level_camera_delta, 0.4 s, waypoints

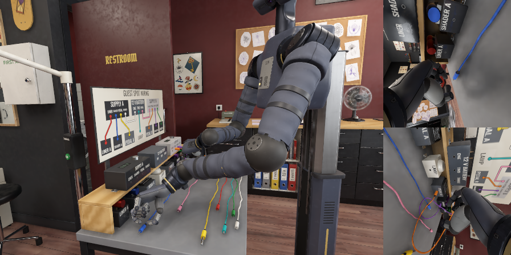R -8 312 997, 12 68 72, -97 -7 23, 8, tips 18 30 107, 18 63 107, 7 44 75, -10 40 66, -22 39 60. L -167 405 593, -20 75 -63, 97 7 -23, 8, tips 17 -31 106, 18 -63 108, 6 -44 74, -10 -40 66, -21 -39 60. Base. Camera 435, 0 16 99, 100 3 0

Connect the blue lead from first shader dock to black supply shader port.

R508499518500505500499t500500500i500500500m500500500r500500500l500500500 L490500525500505500500t500500500i500500500m500500500r500500500l500500500 B500500515
